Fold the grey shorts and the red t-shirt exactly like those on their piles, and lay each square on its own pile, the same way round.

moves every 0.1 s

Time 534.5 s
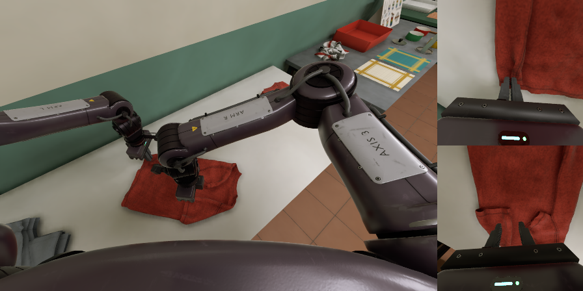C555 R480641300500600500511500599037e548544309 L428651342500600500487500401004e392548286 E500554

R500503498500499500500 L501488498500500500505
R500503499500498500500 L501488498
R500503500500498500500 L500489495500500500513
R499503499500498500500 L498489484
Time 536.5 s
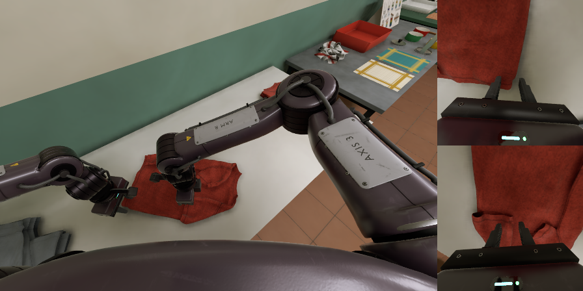C554 R478650300501600500499500600037e543547308 L421651293501600504488504401039e372549244 E500554

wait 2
L501499499
hold
R501501499 L501501499
R501503499500499501500 L501502499
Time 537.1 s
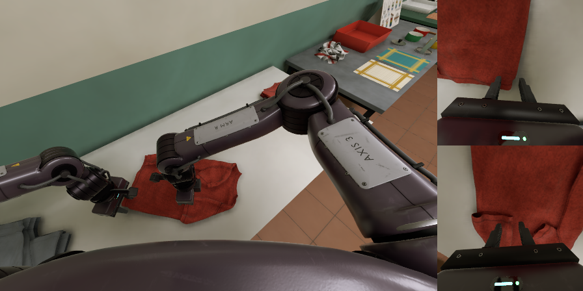C554 R478650300501600500499500600037e543547308 L421651293501600504488504401039e372549244 E500554

R501504499 L501503500
R501505499 L501504500
R501505499 L501504499
R501505498 L501505499
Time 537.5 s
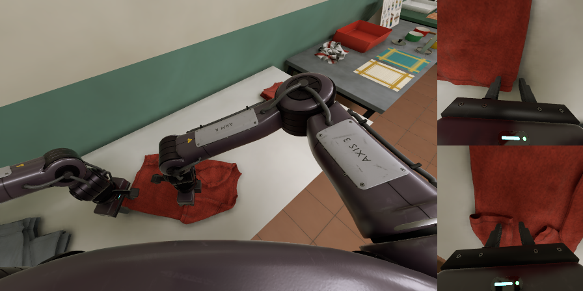C554 R478652300500600500498500600037e543549308 L421654293501600504488504401039e373550245 E500554

R502505498 L501505499
R502505499 L501504499
R501504499 L501503500
R500503499 L501502500
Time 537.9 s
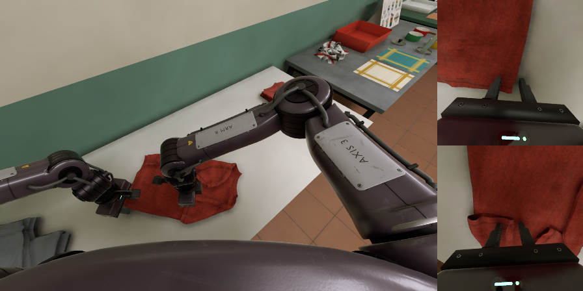C554 R478655299500600500498500600037e543550308 L421656293501600504488504401038e373550247 E500554

R501502499
hold
L501500499
hold
R501500499500500500496 L501500499500500500496
hold
R501500498500500500490 L501500500499500500490
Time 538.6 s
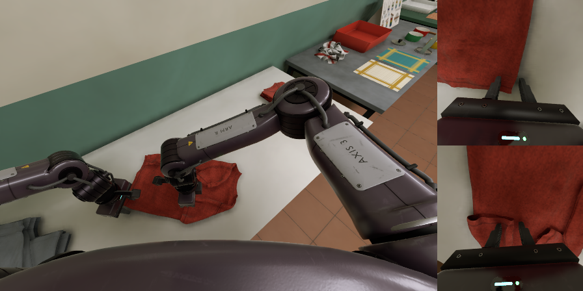C554 R478655300500600499498501600032e543551308 L421656294501600504488504401032e373550247 E500554

L501500501
R500500498501500501496 L501501501500500500495
hold
R501500498500500500494 L501500500500499500494
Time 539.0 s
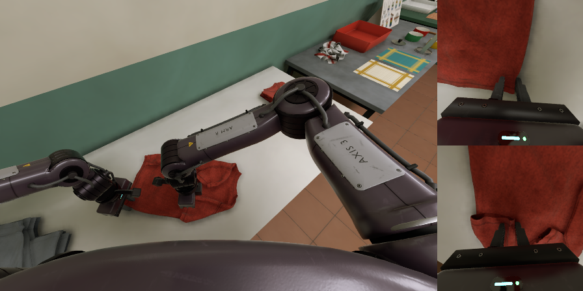C554 R478655299499600500498500600017e543551308 L421656295501600504488504401018e373550248 E500554

R501500498 L501501501
R501500498500500500495 L500501501500500500494
R501500497
R501500498500500500496 L500501500499500500496
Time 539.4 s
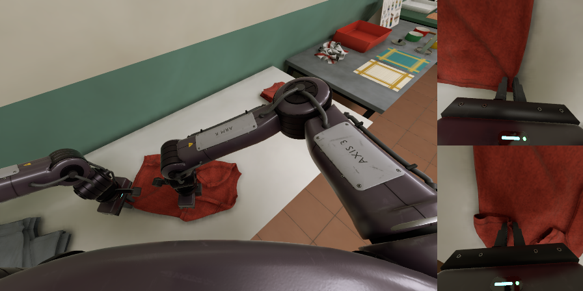C554 R478655298500600500498500600006e542551308 L421656295501600504488504401007e373550248 E500554

R500500498 L500501501
R500500498500500500495 L500501501500500500495
R501500498 L501501501
R501500498 L501501500
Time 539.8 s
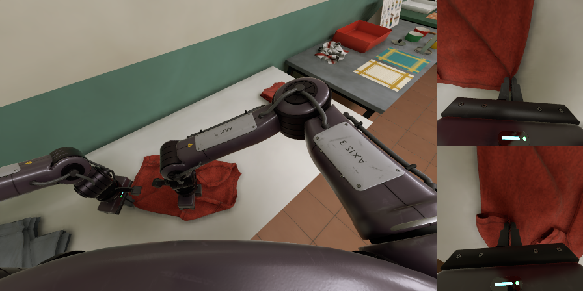C554 R478655298500600500498500600003e542551308 L421656296501600504488504401003e373550249 E500554

hold
hold
R501497500500502500500 L500499500498500501500
R502493500500504500500 L500496500496500501500
R503491502501505500500 L501495500495499501500
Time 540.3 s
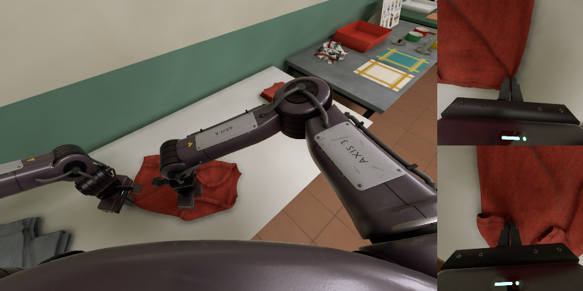C554 R478654298500600499501501600003e543551308 L421655296500600501488501401003e374550251 E500554

R503490503501506500500 L502493501495499501500
R503488503500507500500 L502492501494500501500
R504487504500507500500 L501492501493500501500
R505486506500508500500 L501492502494500501500
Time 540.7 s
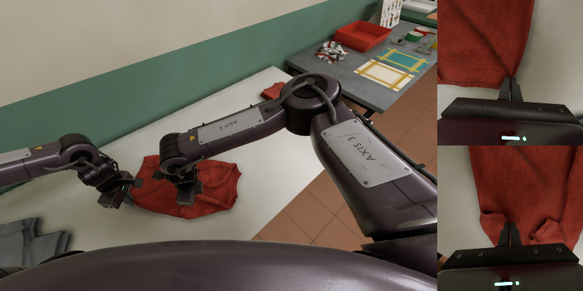C554 R479649300500600500510500599003e545549309 L421652297499600492488492401003e375549257 E500554

R506485508500508500500 L501492504494500501500e506495520
R507485511500509500500 L501492505494500501500
R509486513500509500500e509490501 L501492506494500501500
R510488514500509500500e509489501 L502493506494500501500
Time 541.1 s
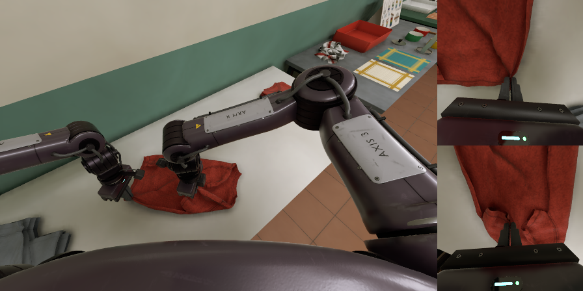C554 R482642304500600500523500597003e550545309 L421649299498599483489483402003e377547264 E500554

R511490516500510500500e510488501 L502494507493500501500
R512492517500510500500e508488500 L502496508493500501500
R513495518500510500500e509491500 L502497508493500501500
R513498517500510500500 L502498509494500501500
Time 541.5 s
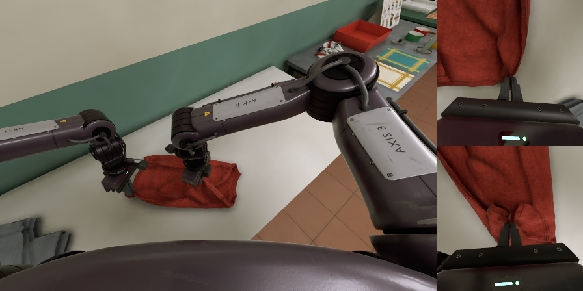C555 R487639312500600500537500593003e554540309 L422647303497596473489473404003e382546273 E500554

R512501517500510500500 L502499509494500501500e514495523
R512504515500510500500 L502500508494500501500e516495523
R512505514501510500500 L502500508494500501500e516496522
R510506512501510500500 L502502506493500501500e516499522
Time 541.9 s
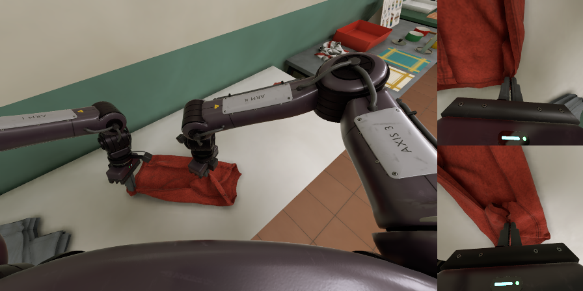C555 R491641319500600500551500586003e558541309 L422648307496593464489464407003e388545281 E500554

R509508510500509500500 L501503506494500501500e518498521
R508509509500509500500 L501504505494500501500e518500520
R507510507500509500500 L501504504495500501500e517502517
R505509506501508500500 L501504502495500501500e515504515
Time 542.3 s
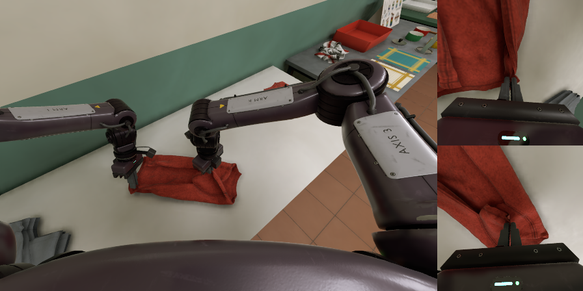C555 R494644323500600500561500579003e560544310 L422649309495590456490456411003e395544289 E500554

R504509504501507500500 L501504501495500501500e514504515
R504508503500507501500 L501504500495500500500e514503514
R503508502500506501500 L501504500496500500500e514502512
R503507501500505500500 L502503500497500501500e513502511
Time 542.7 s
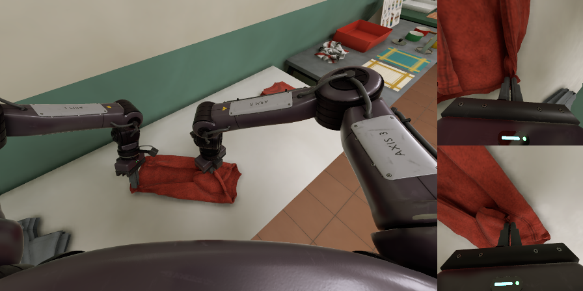C555 R496649326500600500570500571003e561547310 L423651310494586449490449415003e400545294 E500554

R502505500500505500500 L501502500497500501500e513501511
R501503500 Le509501507
hold
hold
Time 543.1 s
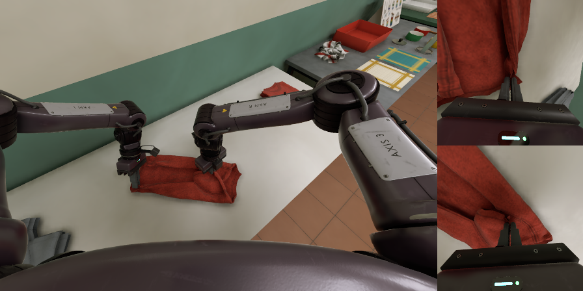C555 R496651326500600500573500568003e561548309 L422652311494585447490447416003e403545296 E500554

hold
R501499499500500500510 L501499499502500500510
R501500499500500500515 L501499499504500500508
L500499499505501500500
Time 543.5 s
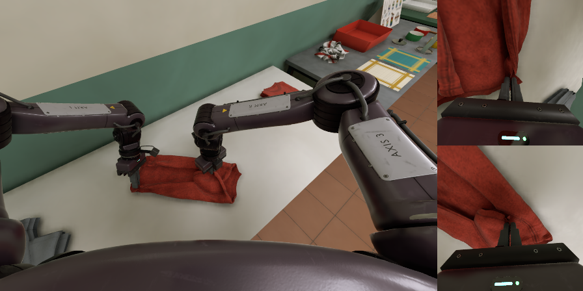C555 R496651326500600500573500569003e561548310 L423652311494586449490449415003e401545294 E500554

R501500499500500500524 L500498499505500499514
L501498499505500499500
R501500499500500500512 L502498499505500499511
R501501499 L502498499504500500500
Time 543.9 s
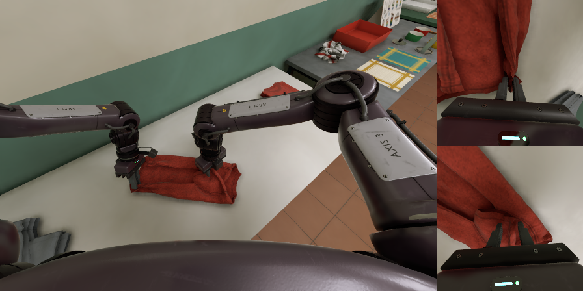C555 R496651326500600500573500569037e561549310 L423652311495590456489456411016e397543291 E500554

L501498500504500500500
hold
hold
hold
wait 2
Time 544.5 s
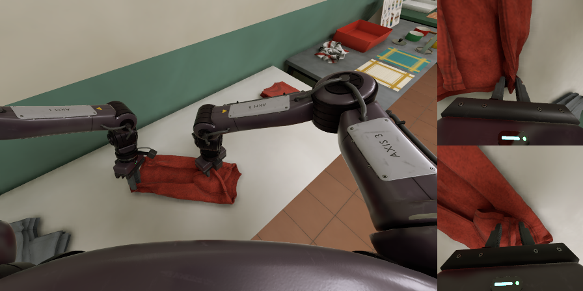C555 R496651326500600500573500569037e560549310 L423652311495591459489459409022e395543289 E500554

R501500499 L501500500506500499500
R501502499500500500503 L501500502512500499500
R501502499 L501500503514500498500
R501502499 L501500504514500498500
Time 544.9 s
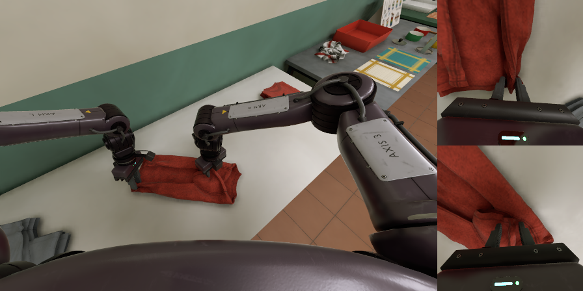C555 R496652326500600500573500569037e560549310 L423652312497596473488472405022e389542283 E500554

L502500504514500498500e482506477
R501501500 L502500505514500499500e484511477
L502500506511500499500
L502499507507500499500
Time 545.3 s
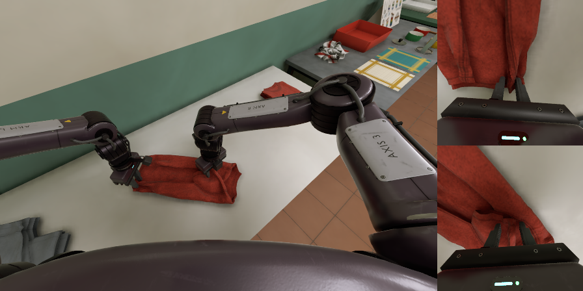C555 R496653326500600500573500569040e560549310 L423652315499600492488491401022e382544273 E500554

R501499499501501500500 L503498509506500499500
L503499509506500500500
R501498499500500500500 L502499508506500500500e497505496
R501496499500499500500 L501500508505500499500e497507496
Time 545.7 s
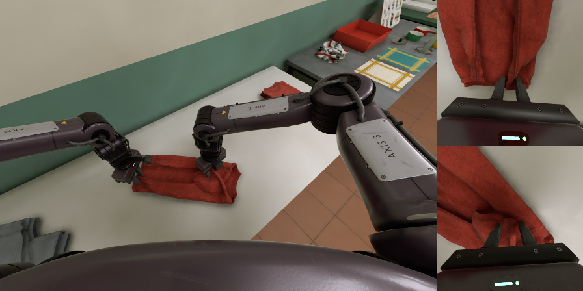C555 R496653326500600500573500568040e560549310 L424652319500600501488501401022e381546271 E500554

R501494499 L501500506505500499500e498504496
R502492499500499500500 L501499506505500500503e499503496
R502489499500499500500 L500495505503500500500e499501499
R502487498500499500500 L500492503500500500505e501499502
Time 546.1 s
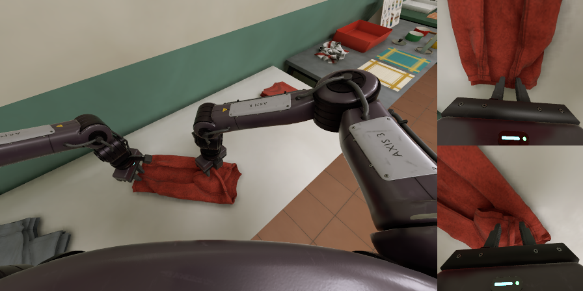C555 R497650326500600500572500569040e561548310 L424652322501600506488507401022e380547269 E500554

R502485499500499500500 L500486503e502494502
R502484499500499500500 L500481502499500500503e502493503
R502482498 L500477502498500500500e500494500
R502481499500499500500 L500477501e501495501
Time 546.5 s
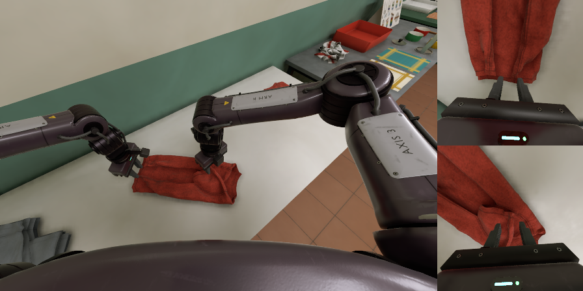C555 R497644326500600500571500570040e563544310 L424646323501600505488505401030e380545269 E500554

R502488499 L500485500
hold
R501500499
hold
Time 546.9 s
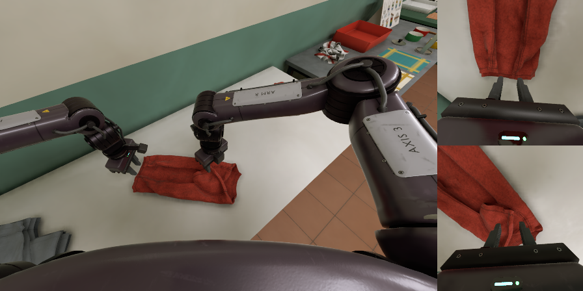C555 R497640326500600500571500571040e563542310 L423641324501600504488504401030e379544268 E500554

hold
hold
hold
L502499499
hold
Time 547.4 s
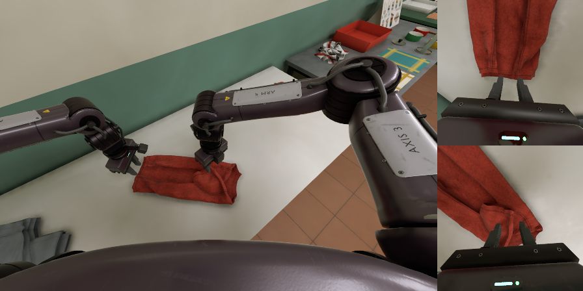C555 R497640326500600500571500571040e563542310 L424641324501600504488504401030e380544268 E500554

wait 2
B500500501
B500497507
B500492515
B500487524
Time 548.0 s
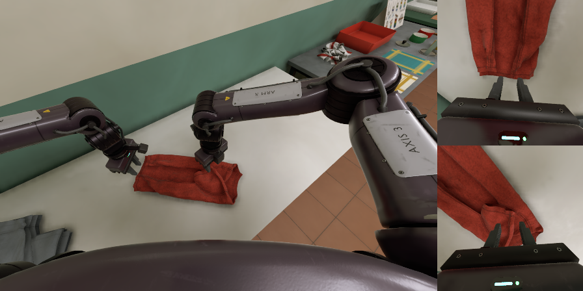C555 R497640326501600500571500571040e564542309 L424642324501600504488504401030e380544268 E500554

B500484532
B500480539
B500476546
L500499499 B500473553
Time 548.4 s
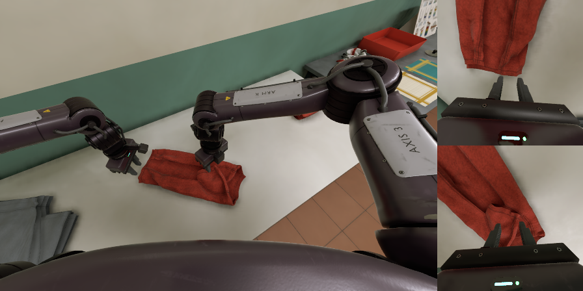C555 R497640326500600500571500571040e564542309 L424641324501600504488504401030e380544269 E500554

B500470559
B501467564
B501465569
B501463573
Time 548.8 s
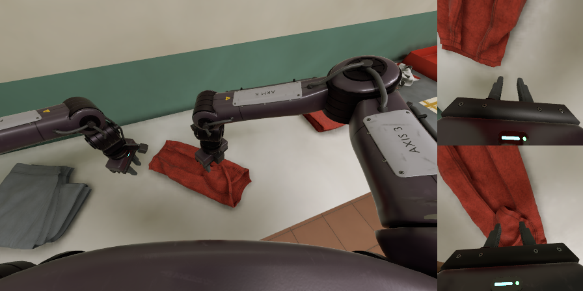C554 R497640326500600500571500571040e563542310 L424641324501600504488504401030e380544269 E500554

L501499499 B501461577
B502460579
B502459581
B502459581
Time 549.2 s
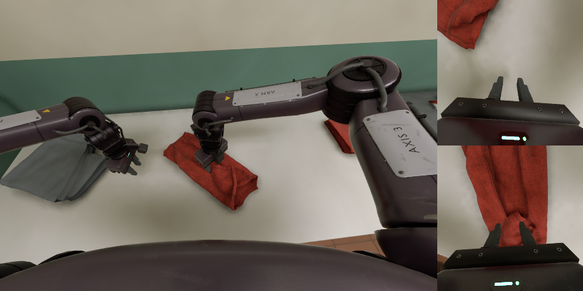C554 R497640326500600500571500571040e563542310 L424641324501600504488504401030e380544269 E500554

B502459582
B501459581
B501460580
B501461577
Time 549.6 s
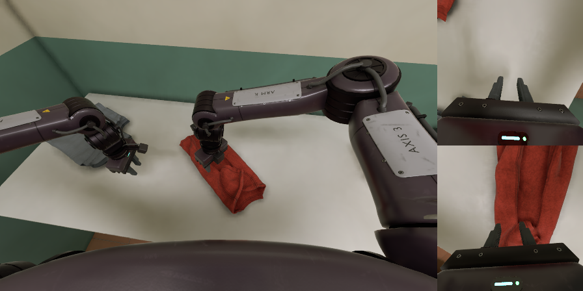C555 R497640326500600500571500571040e563542310 L424641324501600504488504401030e380544268 E500554

B502462574
B501464569
B501467565
B501470560
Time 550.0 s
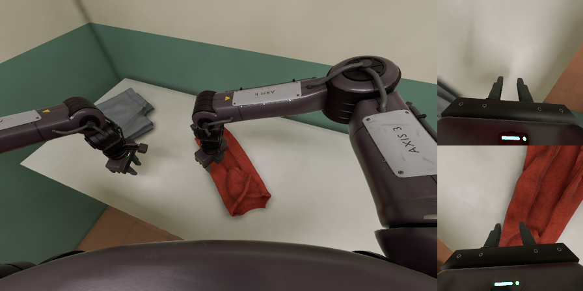C555 R497640326500600500571500571040e563542310 L423641324501600504488504401030e379544268 E500554

B501473554
B500476547
B500480540
B500484533
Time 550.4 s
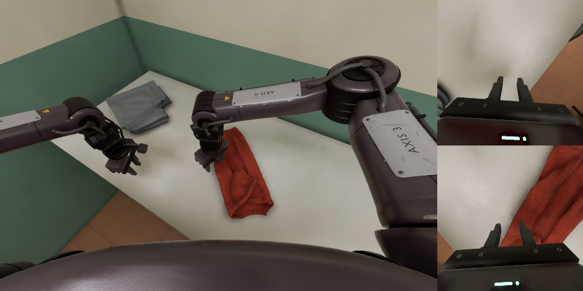C555 R497640326500600500571500571040e563542310 L423641324501600504488504401030e379544268 E500554

B500488525
B499491517
B499495509
hold
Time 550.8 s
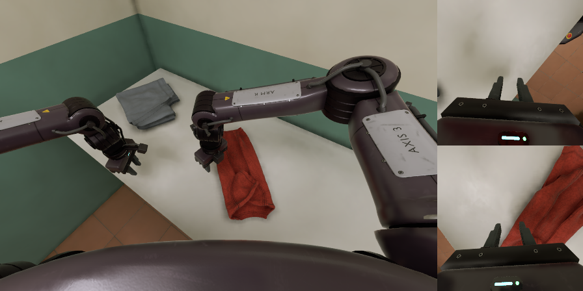C555 R497640326500600500571500571040e563542309 L423641324501600504488504401030e379544268 E500554

hold
hold
hold
hold
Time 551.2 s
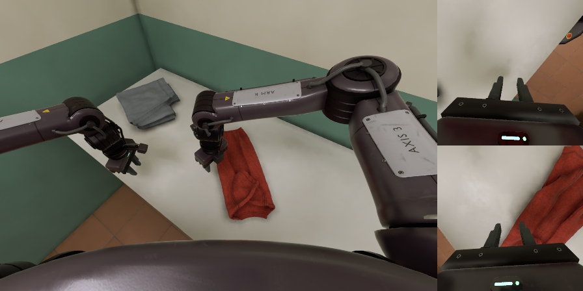C555 R497640326500600500571500571040e563542309 L424641324501600504488504401030e380544268 E500554

hold
R507498507500497500500 L510497505500499500500
R512498515501494501503 L519496512500498499503
R516498521501492501500 L525496517500497499500
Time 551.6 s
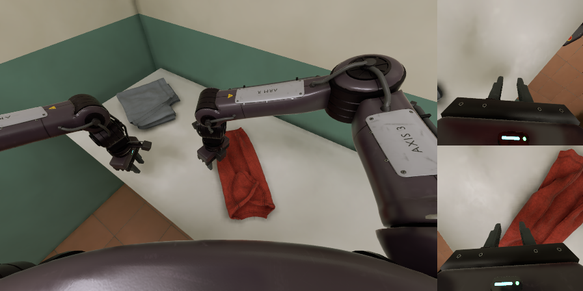C554 R500640330500600501567500574040e565541310 L428641327501600504490504401030e382544273 E500554

R519498522500490501500 L528495519500497499505
R520497524501489501500 L529494519500497499500
R519496525501488501500 L531494520500496499503
R520496527501488501500 L533495521500496499500
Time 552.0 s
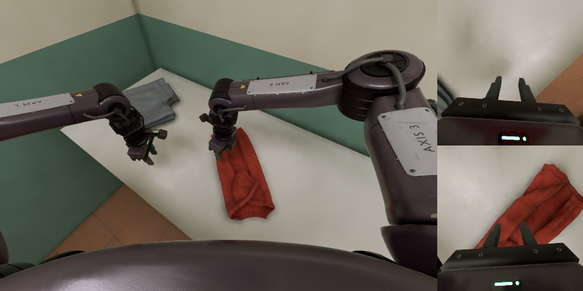C555 R507639340498600501554500584043e569539309 L440639335503600504495504400037e389543283 E500554

R521498528501487502503e504494499 L534495523501496499503e528498528
R521498528501486502500 L535496523501496498500e528498526
R521497528502485502500 L535496524500495498503
R520498527502485501500 L535496523500495498500
